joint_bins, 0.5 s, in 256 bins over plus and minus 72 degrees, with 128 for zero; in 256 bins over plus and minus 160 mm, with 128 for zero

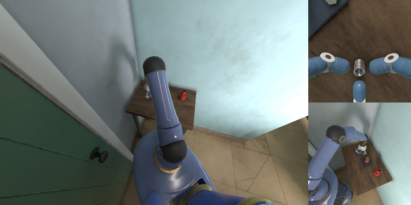R joints 11 50 -7 87 7 44 -88, 570 -141 818, 0 0 -100, 39 92 0, 29, tips 0 -23 132, 19 12 132, -20 11 132. Torso joints 530. Base. Camera 5 117 1545, 52 -28 -81, -47 -88 0

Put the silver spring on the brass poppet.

128 130 128 128 128 127 128 51 128 129 128 127 128 128 129 128 128 128 128 128 128
